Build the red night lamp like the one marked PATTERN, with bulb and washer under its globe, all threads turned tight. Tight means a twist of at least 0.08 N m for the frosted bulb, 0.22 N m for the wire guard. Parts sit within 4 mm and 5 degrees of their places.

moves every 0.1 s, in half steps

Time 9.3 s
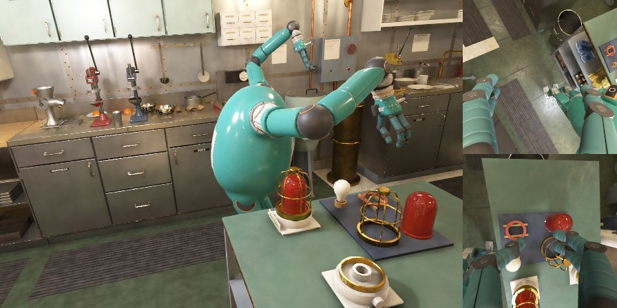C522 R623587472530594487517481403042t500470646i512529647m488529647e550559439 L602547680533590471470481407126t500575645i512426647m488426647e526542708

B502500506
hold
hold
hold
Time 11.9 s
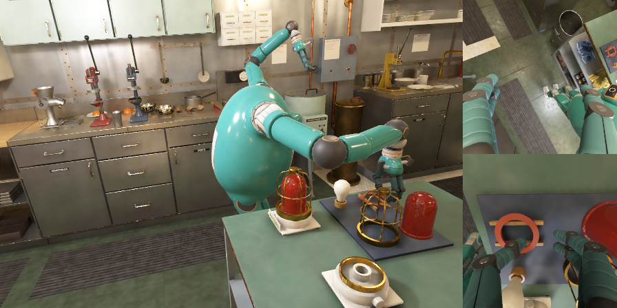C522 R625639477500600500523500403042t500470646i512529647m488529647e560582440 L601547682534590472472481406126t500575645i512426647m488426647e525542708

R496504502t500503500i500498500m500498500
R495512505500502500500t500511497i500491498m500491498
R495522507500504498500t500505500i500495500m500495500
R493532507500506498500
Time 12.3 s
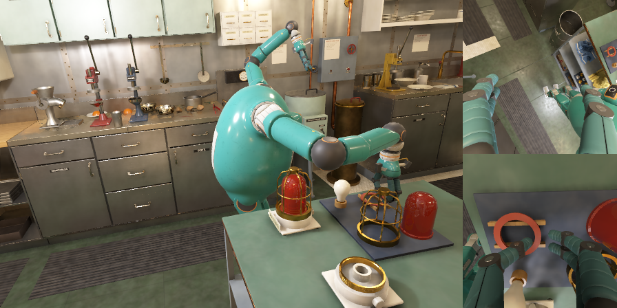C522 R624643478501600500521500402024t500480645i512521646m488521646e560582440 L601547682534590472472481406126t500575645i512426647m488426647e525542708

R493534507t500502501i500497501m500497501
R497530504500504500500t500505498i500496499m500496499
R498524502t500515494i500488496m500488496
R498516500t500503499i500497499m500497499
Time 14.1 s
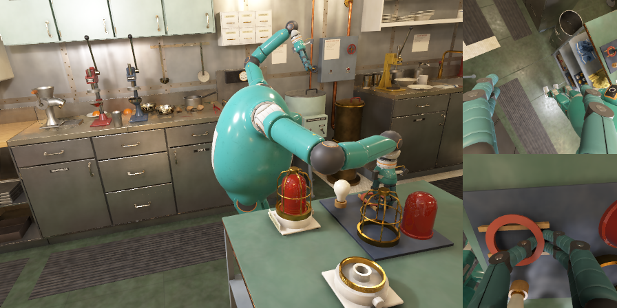C522 R623649479501600500519500402005t500489647i512511648m488511648e559586440 L601547682534590472472481406126t500575645i512426647m488426647e525542708

Rt500509496i500495497m500495497
Rt500513494i500493496m500493496
R500498500
R500490500i500491497m500491497
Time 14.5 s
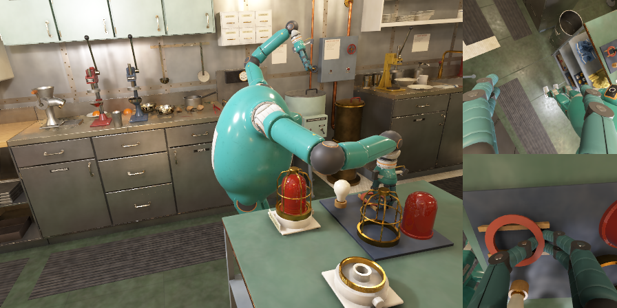C522 R623649479500600500519500402004t500490645i512511647m488511647e559586440 L601547682534590472472481406126t500575645i512426647m488426647e525542708

R500472498
R497454494498500498500
R492432487496498499500
R487414477494498499500
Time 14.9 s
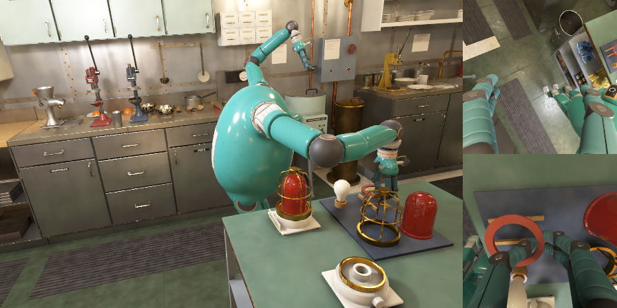C522 R622637477502600498520497402004t500490645i512510647m488510647e558580439 L601547682534590472472481406126t500575645i512426647m488426647e525542708

R481406464492498499500
R476406455492496497500
R471408443492496497500
R466416434492498499500
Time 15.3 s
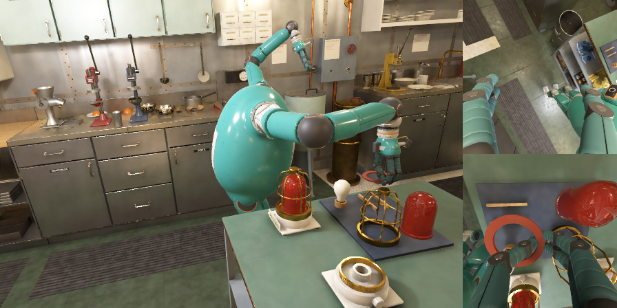C522 R617617466504600491522491403004t500490645i512510647m488510647e549565438 L601547682534590472472481406126t500575645i512426647m488426647e525542708

R461426426492498499500
R458436419490496497500
R455444413490496497500e419380546
R453452409492498497500e427408547
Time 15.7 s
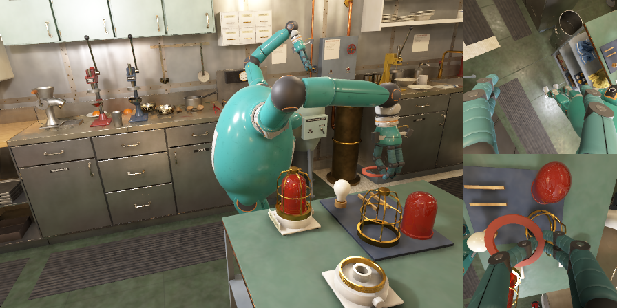C522 R607604448506599484524483404004t500490645i512510647m488510647e533540444 L601547682534590472472481406126t500575645i512426647m488426647e525542708

R452462405492498497500
R450474401490496497500
R449484399490496497500
R447492400490498497500
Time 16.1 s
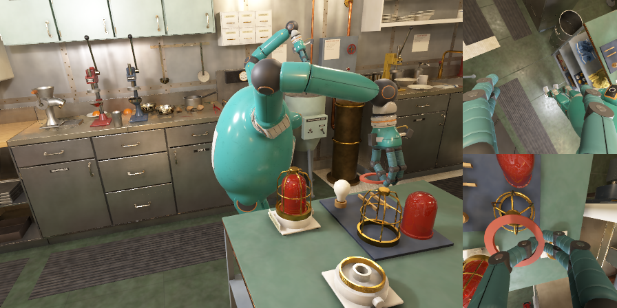C522 R597599427509597478525476406004t500490645i512510647m488510647e520529452 L601547682534590472472481406126t500575645i512426647m488426647e525542708

R447500400490498499500
R449510399490496499500
R452522401490496497500
R450532403490496497500
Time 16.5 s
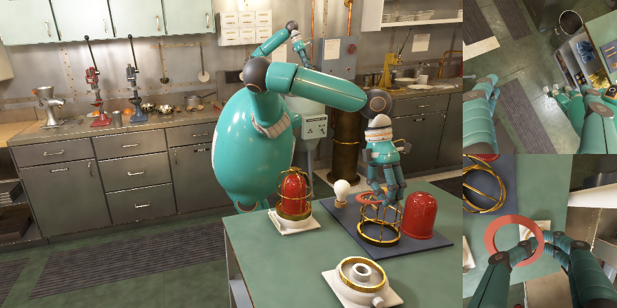C522 R586602405511595471527469409004t500490645i512510647m488510647e515528454 L601547682534590472472481406126t500575645i512426647m488426647e525542708

R453544409490498497500
R457556415490498497500
R460568424490496499500
R466572436490496499500
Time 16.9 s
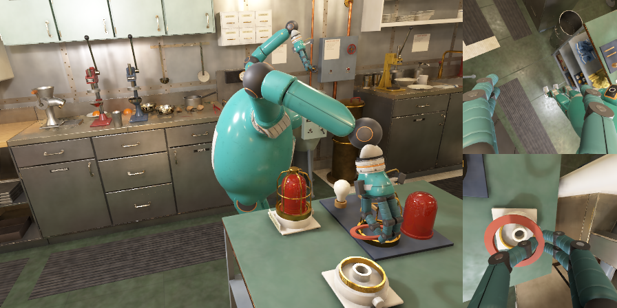C522 R577614387513593465529462412004t500490645i512510647m488510647e515531452 L601547682534590472472481406126t500575645i512426647m488426647e525542708

R476566453490498499500
R482556466492500499500
R490536481496500499500
R495518493
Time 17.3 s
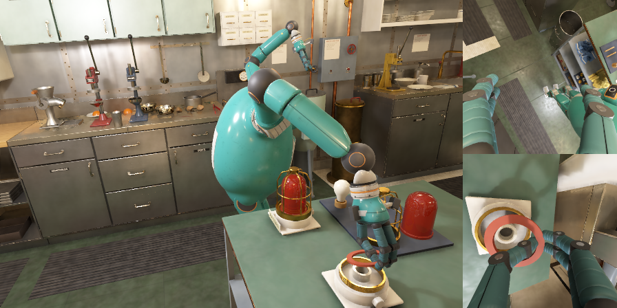C522 R573625381514591461529458414004t500490645i512510647m488510647e518534448 L601547681534590472472481406126t500575645i512426647m488426647e525542708

R500506498
hold
R500500500
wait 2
R498500502498500500500
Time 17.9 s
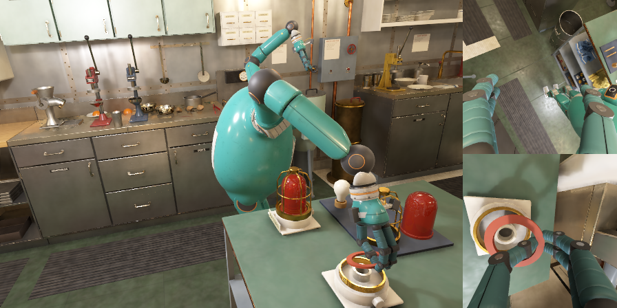C522 R573625381514591461529458414004t500490645i512510647m488510647e518535448 L601547682534590472472481406126t500575645i512426647m488426647e525542708

R499500504
R499502508498498498500
R499506512496498497500
R497516512496498499500
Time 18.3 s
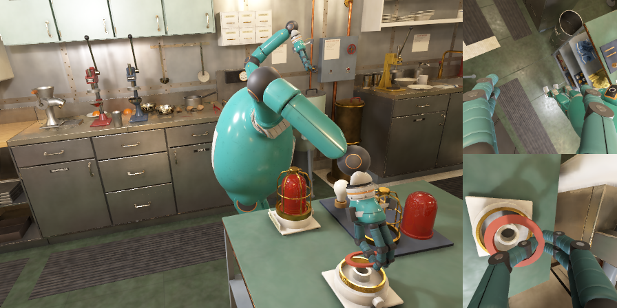C522 R573626382516589458530455416004t500490645i512510647m488510647e517533449 L601547682534590472472481406126t500575645i512426647m488426647e525542708

R497522512496498499500
R497528508
R499530504
R500528504
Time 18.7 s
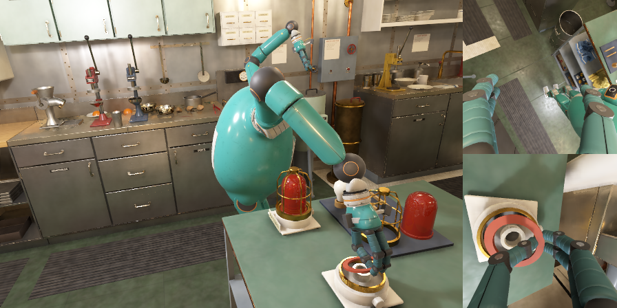C522 R573631384517589457530454416004t500490645i512510647m488510647e519533449 L601547682534590472472481406126t500575645i512426647m488426647e525542708

R499522504
R498514502
R498510502
hold
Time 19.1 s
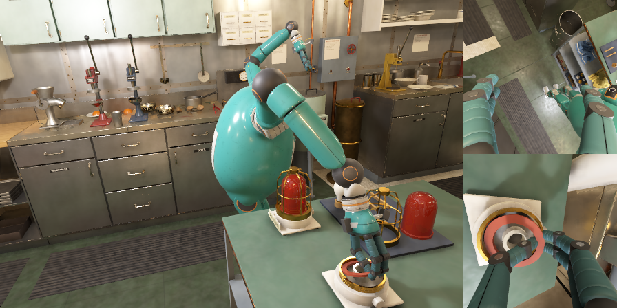C522 R572635385517589457530454416004t500490645i512510647m488510647e521534448 L601547682534590472472481406126t500575645i512426647m488426647e525542708

R500502502
Rt500510496i500491496m500491496
hold
hold
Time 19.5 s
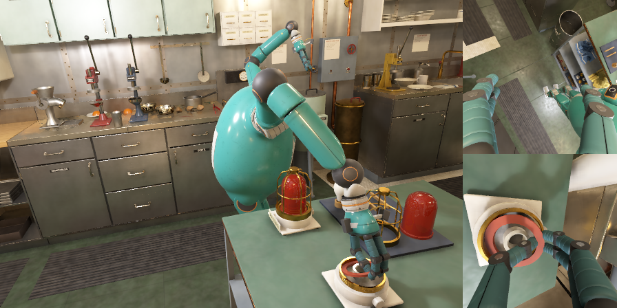C522 R572635385517589457530454416004t500490646i512510647m488510647e521534448 L601547682534590472472481406126t500575645i512426647m488426647e525542708

Rt500505498i500495498m500495498
R500498500t500501500i500500501m500500501
R500496500t500499500i500502500m500502500
R500496500t500498500i500503500m500503500
R500496500t500497499i500504499m500504499
